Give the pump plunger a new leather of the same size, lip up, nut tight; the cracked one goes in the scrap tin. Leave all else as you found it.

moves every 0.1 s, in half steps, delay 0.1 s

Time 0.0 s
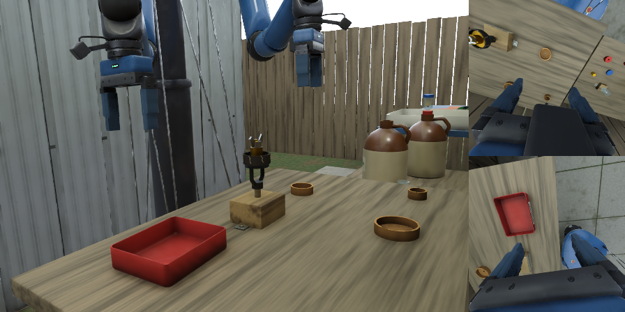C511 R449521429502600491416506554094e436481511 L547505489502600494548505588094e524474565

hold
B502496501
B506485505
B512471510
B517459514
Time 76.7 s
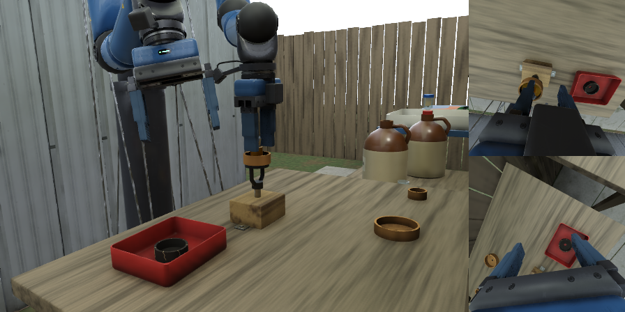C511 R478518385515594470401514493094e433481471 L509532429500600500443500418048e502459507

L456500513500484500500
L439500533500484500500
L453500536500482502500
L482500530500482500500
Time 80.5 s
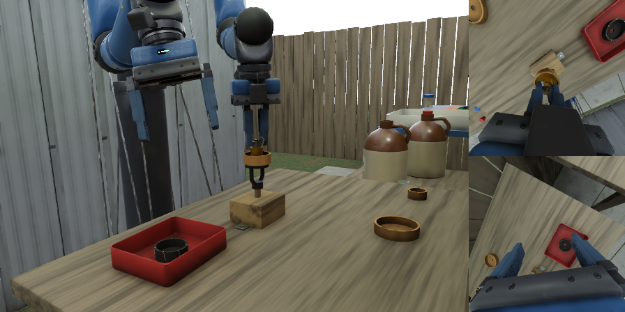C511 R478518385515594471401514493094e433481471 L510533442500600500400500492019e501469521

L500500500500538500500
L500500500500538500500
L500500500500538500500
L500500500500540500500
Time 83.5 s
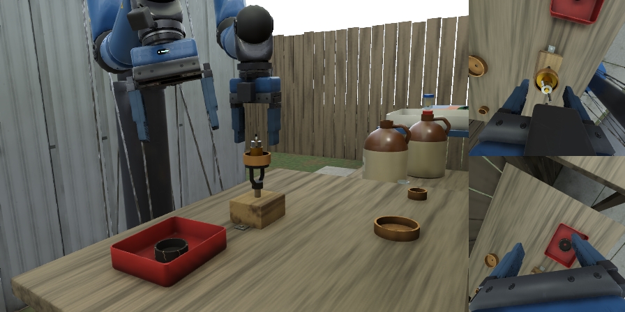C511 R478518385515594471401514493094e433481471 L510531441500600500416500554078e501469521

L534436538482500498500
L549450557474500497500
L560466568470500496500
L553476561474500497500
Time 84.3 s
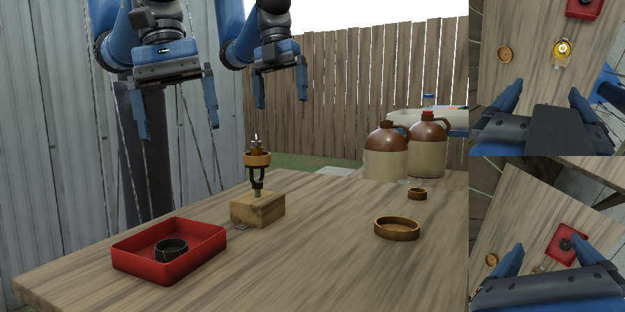C511 R478518385515594470401514493094e433481471 L525513459503596472416517552094e502481548

hold
L500500502
hold
hold
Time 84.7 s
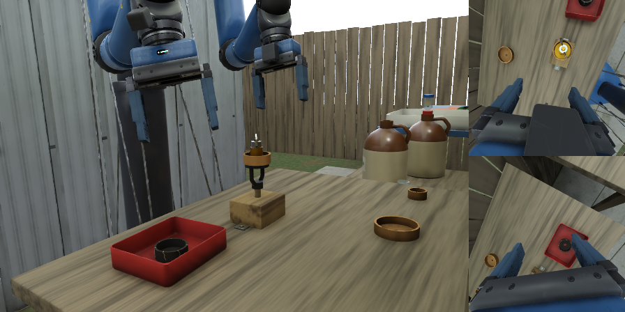C511 R478518385515594471401514493094e433481471 L525514459503596473416518552094e502481548

hold
hold
hold
hold
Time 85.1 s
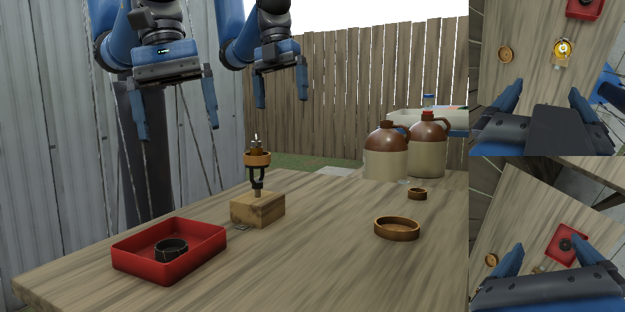C511 R478518385515594470401514493094e433481471 L525513459503596473416518552094e502481548

hold
hold
hold
hold
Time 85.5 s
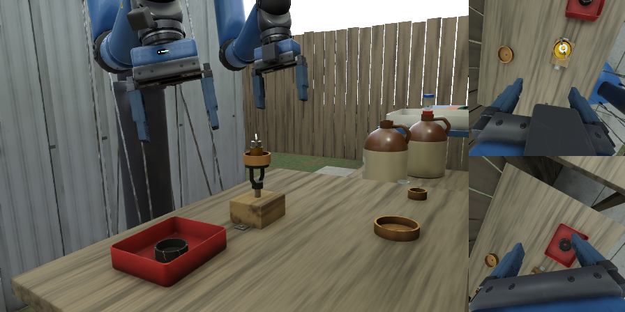C511 R478518385515594471401514493094e433481471 L525514459503596473416518552094e502481548

hold
hold
hold
hold
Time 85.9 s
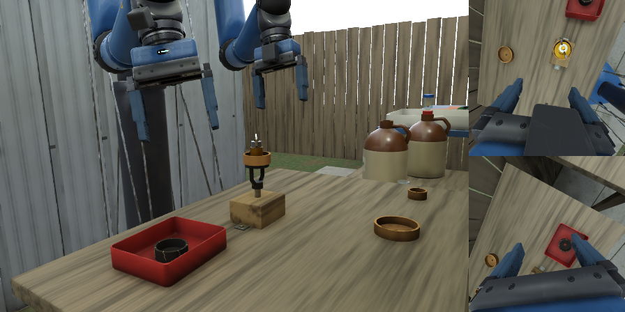C511 R478518385515594471401514493094e433481471 L525514459503596473416518552094e502481548

done
